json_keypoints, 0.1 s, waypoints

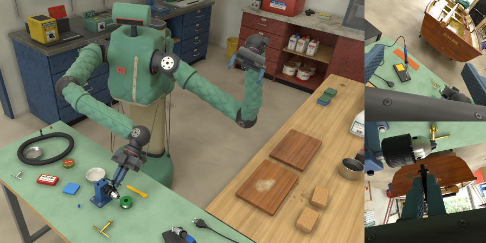R 945 353 138, 78 -15 -61, 20 98 2, 7. L 589 733 535, 98 -2 -20, 4 -95 32, 110. Base. Camera 1714 840 1052, -79 -24 -57, -33 94 6
{"right": {"points": [852.0, 371.1, 211.9, 942.4, 340.2, 138.2, 947.9, 366.7, 138.7]}, "left": {"points": [471.1, 736.3, 559.0, 591.4, 671.9, 555.3, 585.8, 795.1, 514.1]}, "base": [0.0, 0.0, 0.000]}

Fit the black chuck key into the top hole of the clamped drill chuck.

{"right": {"points": [851.8, 370.3, 212.7, 942.8, 343.1, 138.7, 946.9, 362.7, 139.2]}, "left": {"points": [471.5, 736.0, 559.0, 591.8, 671.6, 555.4, 586.3, 794.8, 514.3]}, "base": [0.1, -0.1, -0.001]}
